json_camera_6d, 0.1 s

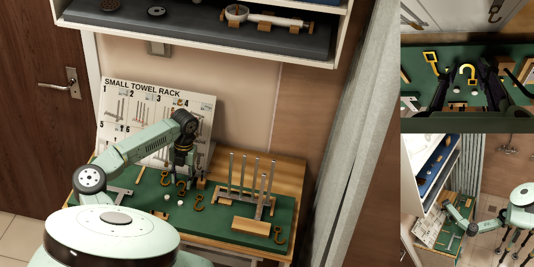R -63 161 1749, -5 80 59, 96 20 -19, 44. Base. Camera 1375, 1 -72 -69
{"arm": {"position": [-0.063, 0.161, 1.749], "rotation": [0.275, -0.559, 0.782, 0.960, 0.204, -0.192], "gripper": 0.044}, "base": [0.000, 0.000, 0.000]}

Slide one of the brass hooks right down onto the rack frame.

{"arm": {"position": [-0.063, 0.161, 1.750], "rotation": [0.275, -0.556, 0.784, 0.960, 0.203, -0.193], "gripper": 0.004}, "base": [0.000, 0.000, 0.000]}
